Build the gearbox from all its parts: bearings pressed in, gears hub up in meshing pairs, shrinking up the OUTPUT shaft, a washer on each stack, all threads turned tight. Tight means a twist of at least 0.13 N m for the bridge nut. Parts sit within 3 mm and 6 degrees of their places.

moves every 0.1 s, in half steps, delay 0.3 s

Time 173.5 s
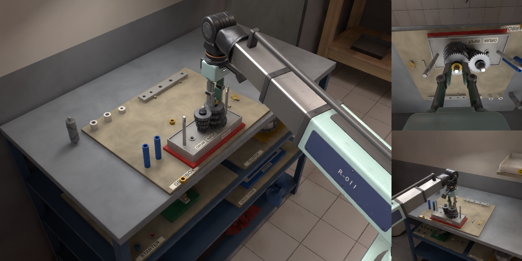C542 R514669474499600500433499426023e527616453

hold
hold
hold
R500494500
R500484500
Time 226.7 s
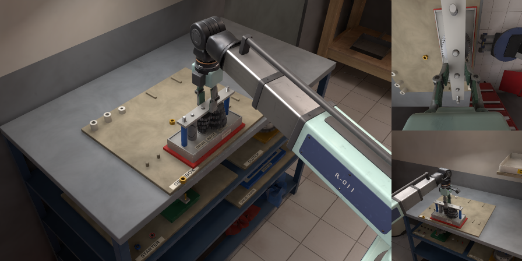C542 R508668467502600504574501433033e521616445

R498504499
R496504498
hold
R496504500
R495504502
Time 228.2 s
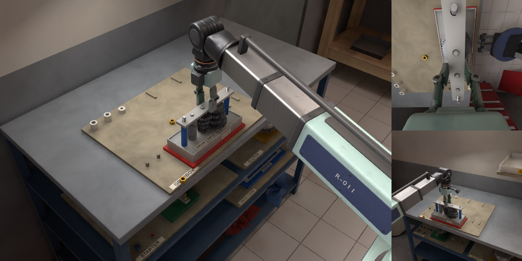C542 R508668467503600503574500433033e520616446

R497502501500500500512
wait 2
R500500500
R500496500
R500486500
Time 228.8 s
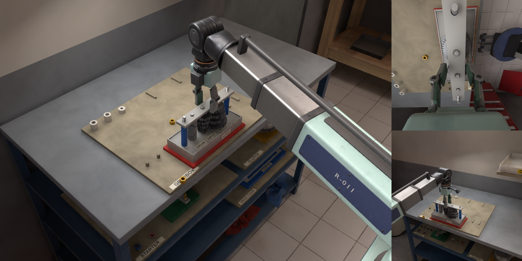C542 R507669468503600503574500433046e520616446

R495472502500498500500
R484454509500494500500
R464450521500482500486
R436476543498460499500
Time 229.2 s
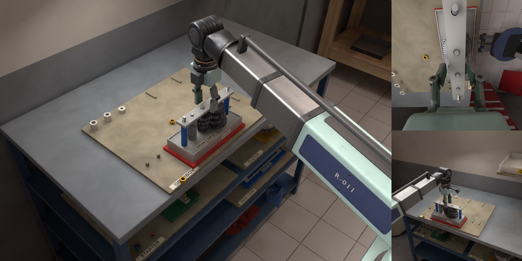C542 R507667468503600503574500433046e520615446

R413512560499438497500
R400544571497424496500
R403568570497422496500
R417590562498436499500
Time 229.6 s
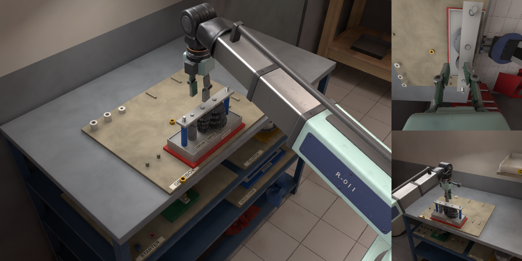C542 R501661472503600503583499444032e516610449

R434606551498458499500
R459610534500478500500
R478602520
R493580510
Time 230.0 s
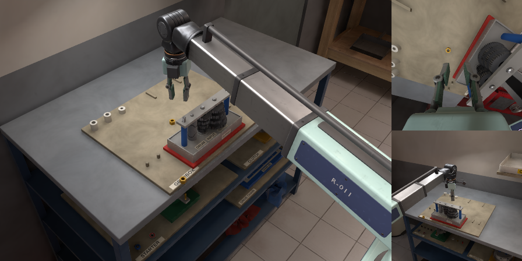C542 R486672483503600503598497480032e501617460

R497554505
R499530502
hold
hold
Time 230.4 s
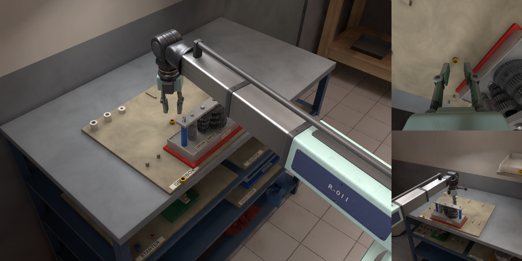C542 R482688486504600503599497486032e496631465

hold
hold
hold
hold
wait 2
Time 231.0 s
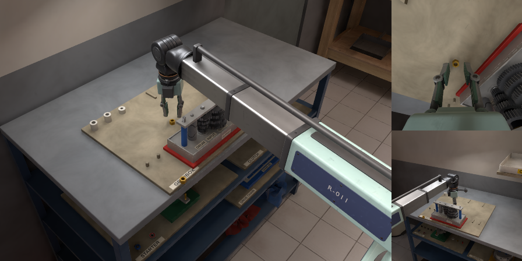C542 R482691486503600503599497486032e496635465

R501514498
R499526497
R499538497
R498538499
R500528500
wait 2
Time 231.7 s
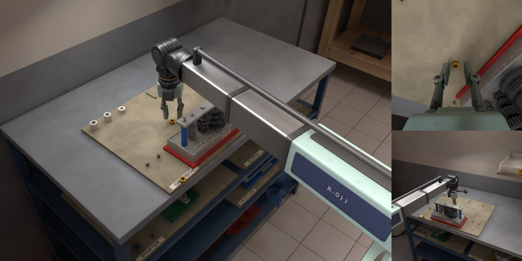C542 R482694486503600503599497486032e496637464

hold
R500500500500500500476
hold
hold
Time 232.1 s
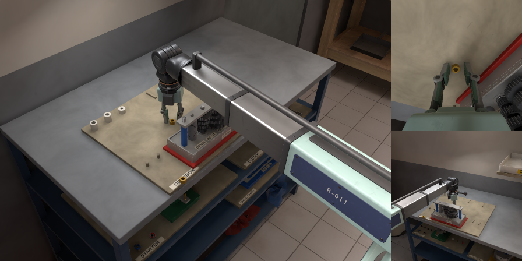C542 R482697486503600503599497486032e496640464

hold
hold
hold
hold
hold
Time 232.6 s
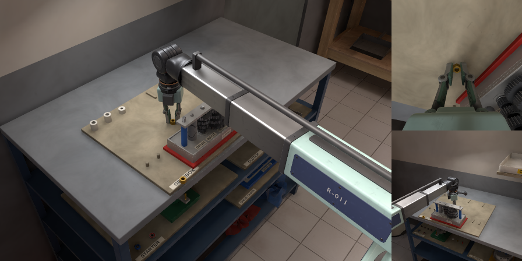C542 R482697486503600503599497486016e496640464

R500490500
R500476500
R503450499
R506426497
R520402497
R536386497
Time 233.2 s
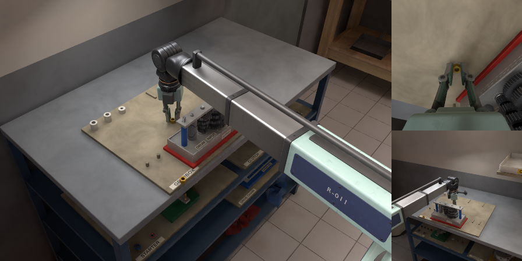C542 R482695486503600503599497486016e496639464

R556384497500492500500
R576390498498484499500
R595404497498474499500
R608418497498468499500
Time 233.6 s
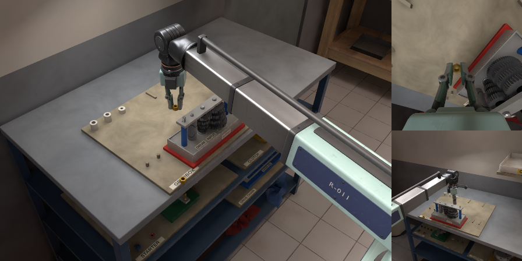C542 R485680485503600504599497486016e498627464

R619430499498466499500
R622438498499466497500
R614446500499470497500
R600456500499476497500
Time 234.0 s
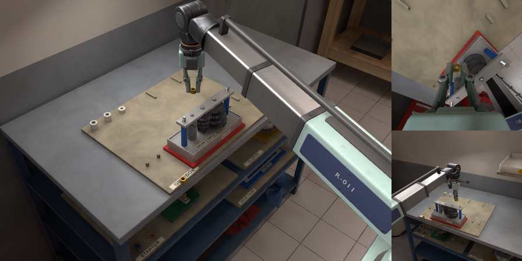C542 R501664485503600503600497500016e511613463

R577466501500484500500
R553478499500490500500
R530488500
hold
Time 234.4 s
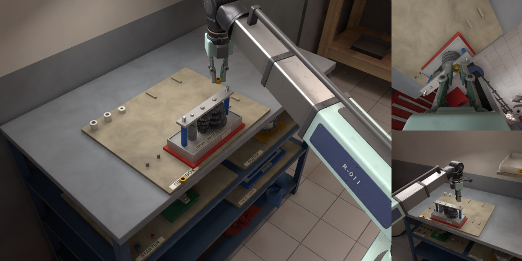C542 R518656485503600503599497516016e527605462

R504498500
hold
hold
hold
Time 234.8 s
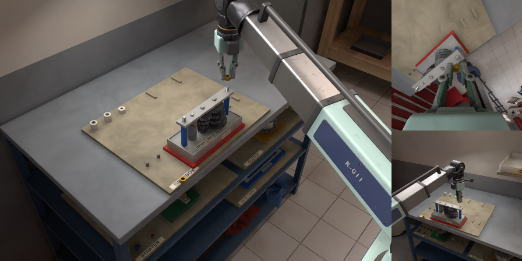C542 R523654485503600503598497519016e533603461

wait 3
R500502500
R501508503
R501512503
R503514504
R503514504
R503514504
R501514503
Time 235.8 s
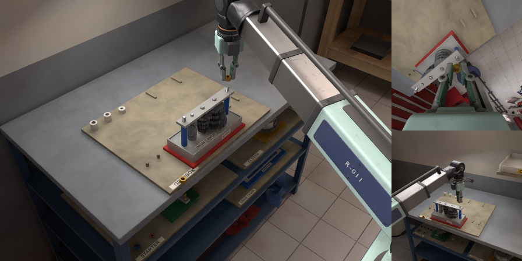C542 R524654485503600503598497519016e533604462

R501514503
R501516503
R502516505
R502516505
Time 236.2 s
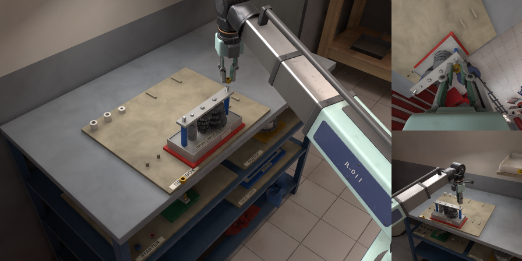C542 R524657486503600504598497519016e534605462

R501514503
R502514501
R500514500
R500516500
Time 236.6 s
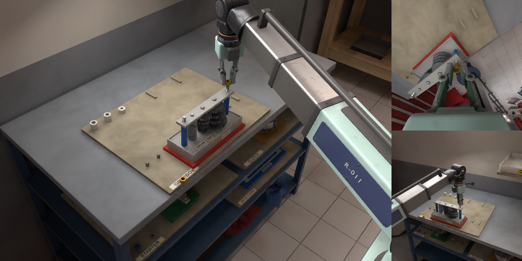C542 R524659486503600503598497519016e534608463

R500516500
R500512500
R500508500
hold
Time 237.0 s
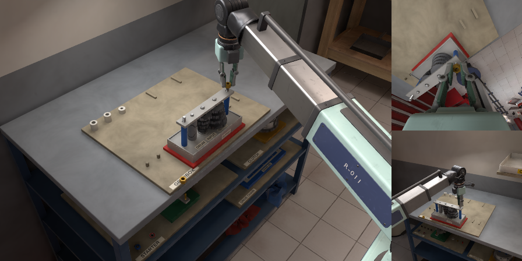C542 R524662487503600504598497519016e534610463

hold
hold
R502500501500526500500
R502500501502554501500
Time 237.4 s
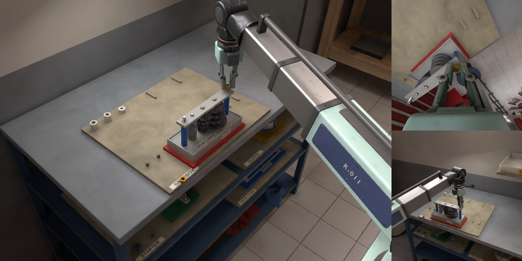C542 R524663487503600504598497519016e534611463

R502500501503590504500
R502500501503616504500
R504500502504634505500
R504500500504642505500
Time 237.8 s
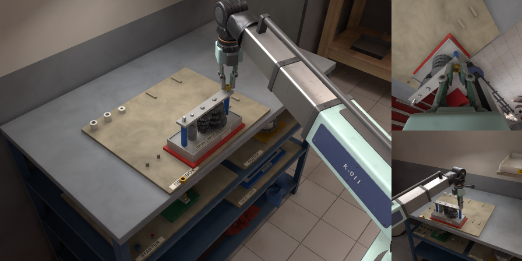C542 R524663487503600503600497508016e534611463

R504500500504646505500
R503500499504646505500
R503500499504646505500
R502500501505646503500
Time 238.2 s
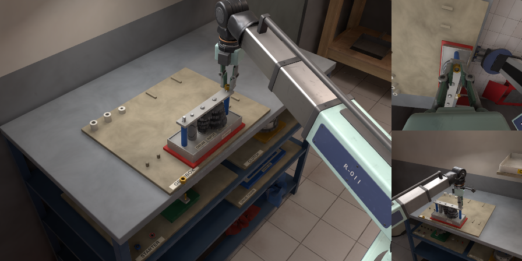C542 R525663486503600503583499444016e534611463

R502500501505648503500
R502500501505648503500
R502500501507648504500
R502502501507648504500
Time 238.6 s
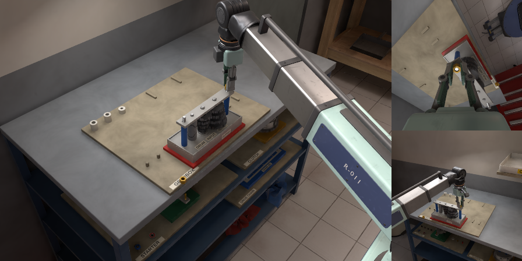C542 R525663486503600503516502401016e535611463

R502502501507648504500
R502502501504648505500
R501500503504648505500
R501500503505648503500
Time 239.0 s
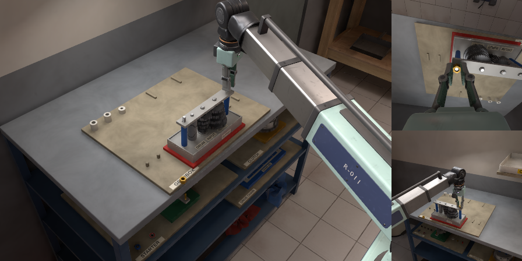C542 R525663485503600503439504421016e535611462

R501500503505646503500
R501500503507646504500
R501500503507648504500
R501500503507648504500
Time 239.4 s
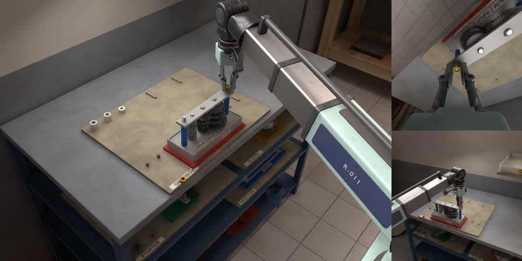C542 R524664485503600502401503490016e534611462

R501500503504648505500
R501500503504648505500
R503500504504648505500
R503500504507648504500
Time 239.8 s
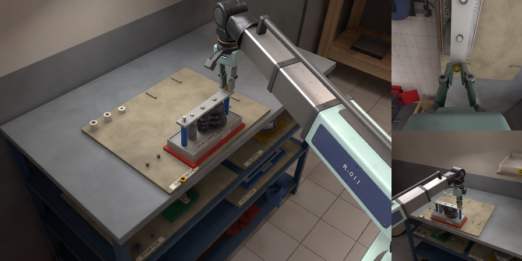C542 R524664485503600503425500566016e534611462

R503500504507648504500
R503500504507644504500
R503500504505626503500
R504500502504602502500
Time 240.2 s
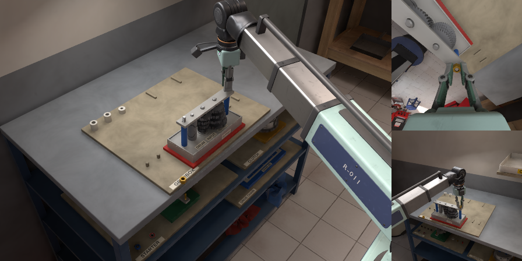C542 R524664486503600502496498600016e534611463

R502500501504568502500
R502500501
hold
hold
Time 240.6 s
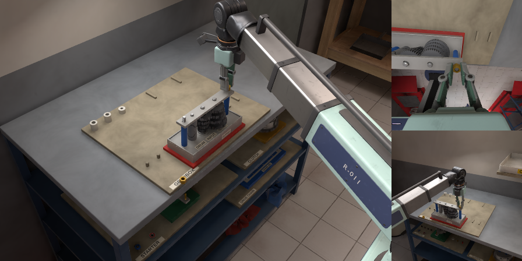C542 R524664486503600503563496577016e534611463

hold
hold
R500500500500500500510
R500500500500500500508
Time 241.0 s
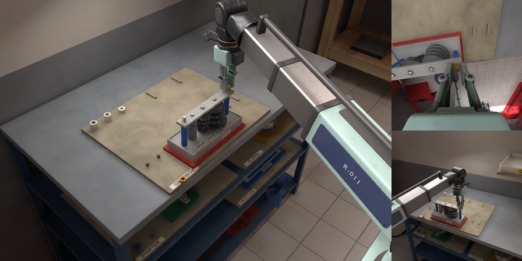C542 R524664486503600503575496566016e534611463

hold
hold
R500500500
hold
R503500499499492502500
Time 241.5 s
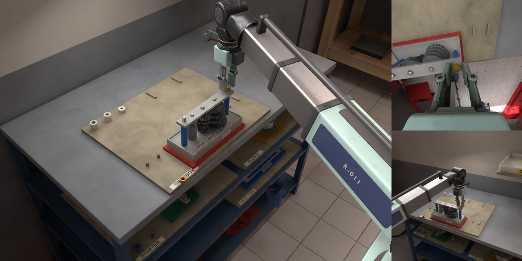C542 R524664486503600503575496566024e534611463

R504498497495480504500
R505498496493462505500
R504498497494446503500
R501500498497422501500
R500500500500398500500
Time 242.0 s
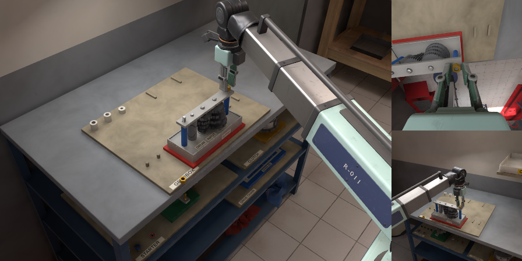C542 R524664486501600502571498571024e534611463

R500500500500378500500
R500500500500366500500
R500500500498362499500
R500500500498360499500
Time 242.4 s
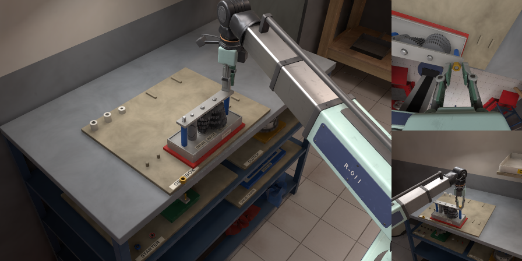C542 R525663486500600500533499594024e536611464

R500500500498360499500
R500500500500358500500
R500500500500358500500
R500500500500358500500
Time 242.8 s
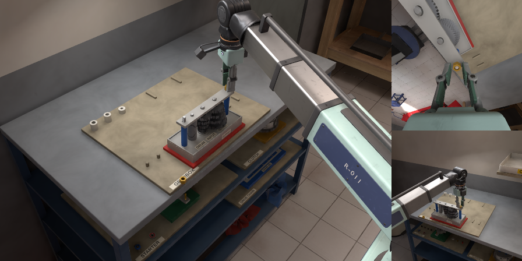C542 R525663486500600500459500591024e536611464

R500500500500360500500
R500500500500360500500
R500500500500360500500
R500500500498358499500
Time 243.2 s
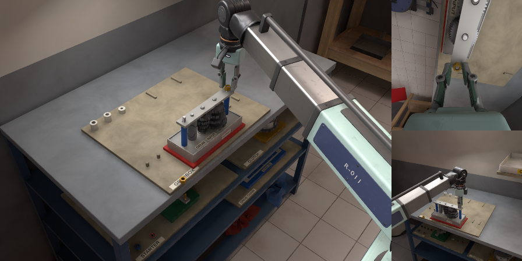C542 R525663486500600500407500536024e536611464

R500500500498358499500
R500500500500358500500
R500500500500360500500
R500500500500360500500
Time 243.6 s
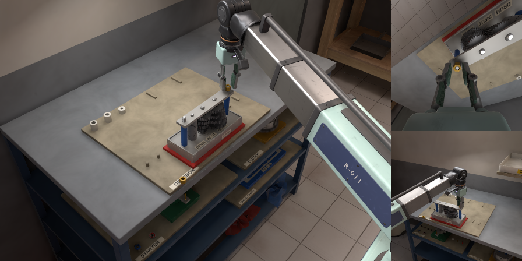C542 R525663486500600500409500460024e536611464

R500500500500360500500
R500500500500358500500
R500500500500358500500
R500500500500358500500
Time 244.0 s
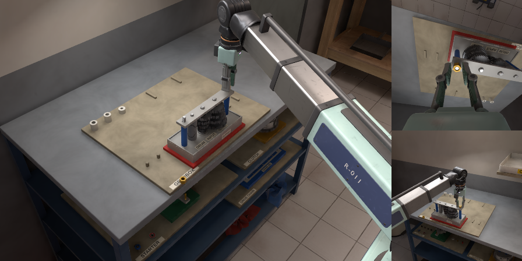C542 R525663486500600500463500407024e536611464

R500500500500360500500
R500500500500360500500
R500500500500370500500
R500500500500388500500
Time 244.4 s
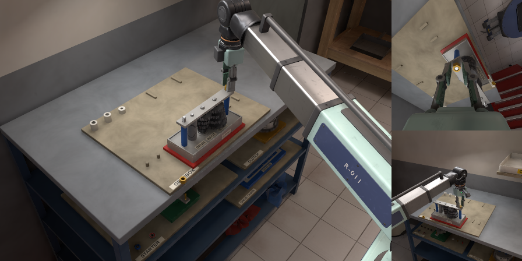C542 R525663486500600500540500408024e536611464

R500500500500418500500
R500500500500452500500
hold
hold
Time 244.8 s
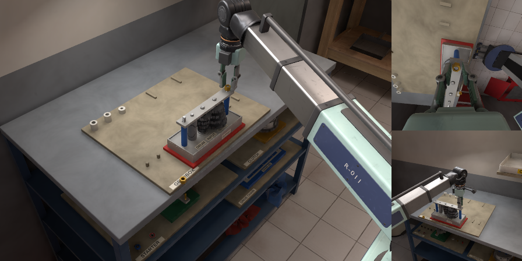C542 R525663486500600500589500455024e536611464

R500500500500498500483
hold
hold
hold
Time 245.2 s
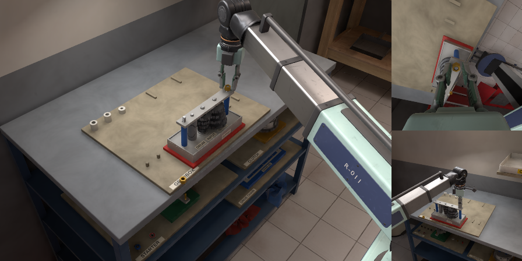C542 R525663486500600500595500468024e536611464

hold
hold
R501500498500514500500
R501500498500536500500
R501500498500568500500
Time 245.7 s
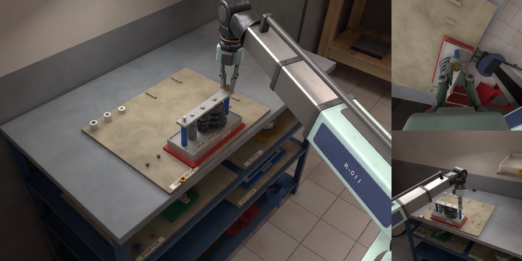C542 R525663486500600500595500469016e536611464

R501500498500602500500
R501502498500626500500
R500502500500638500500
R500502500500642500500
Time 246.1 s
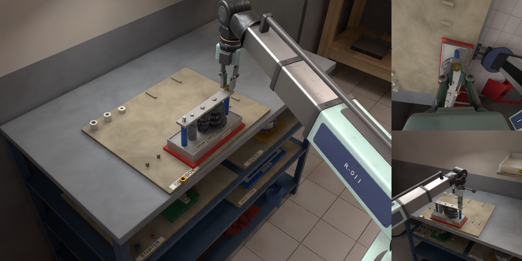C542 R525663486500600500585500448016e536611464

R500502500500642500500
R500502500500644500500
R500502500500644500500
R500502500500644500500
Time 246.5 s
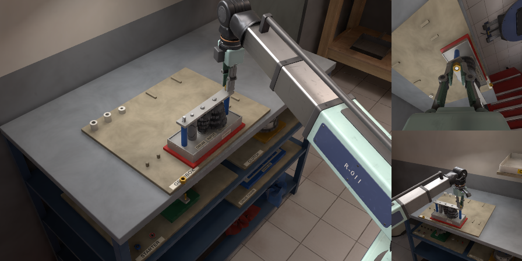C542 R525663486500600500527500404016e536611464

R500502500500644500500
R500502500500644500500
R500502500500644500500
R502502501500644500500
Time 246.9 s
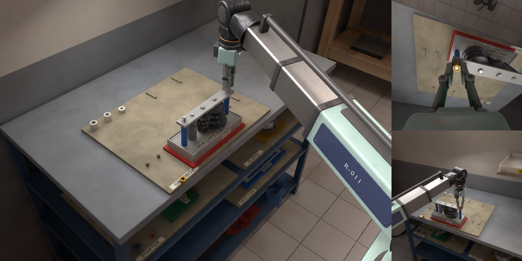C542 R525664486500600500450500413016e536611464

R502502501500646500500
R502502501500646500500
R502502501500646500500
R502502501500644500500
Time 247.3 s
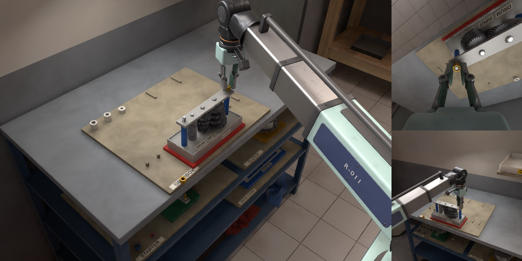C542 R525664486500600500403500475016e535611464

R502502501500644500500
R502502501500644500500
R502502501500644500500
R502502501500644500500
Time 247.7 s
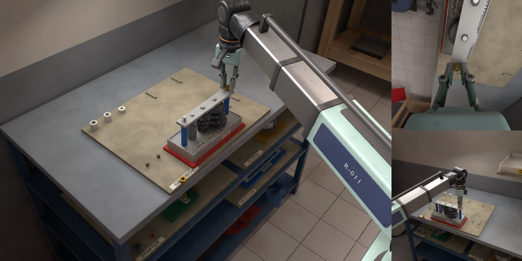C542 R524664486500600500415500552016e535611464

R502502501500644500500
R502502501501644498500
R502502501501646498500
R503502499501634498500
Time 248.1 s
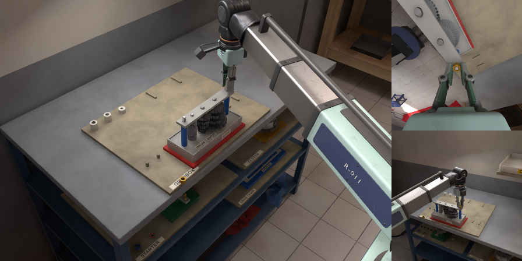C542 R524664486500600500478500598016e536611464

R503502499500616500500
R503502499500584500500
R503502499500550500500
hold
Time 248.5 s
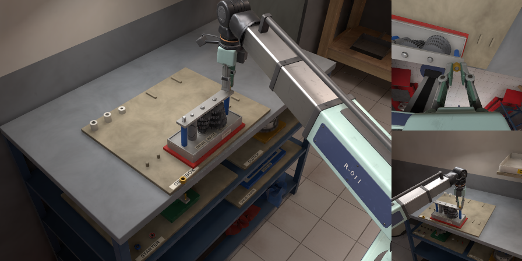C542 R524664486500600500552500585016e535611464

hold
hold
hold
R500500500
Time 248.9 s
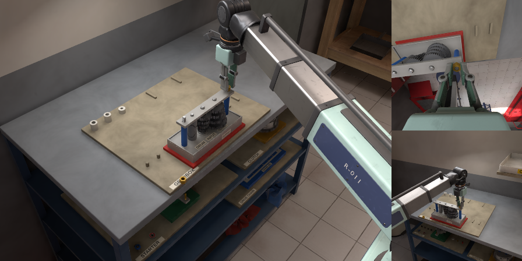C542 R524664486500600500575500567016e536611464

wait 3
R500500500500500500510
R500500500500500500508
hold
hold
R500500500500498500500
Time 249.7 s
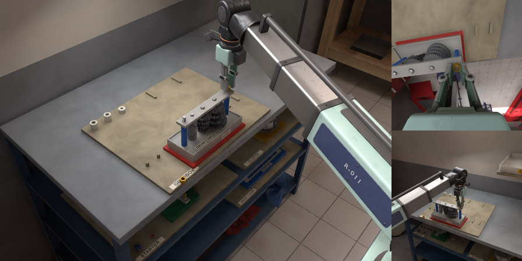C542 R524664486500600500575500566017e536611464

R500500500500480500500
R503500499500454500500
R503500499500420500500
R503500499500390500500
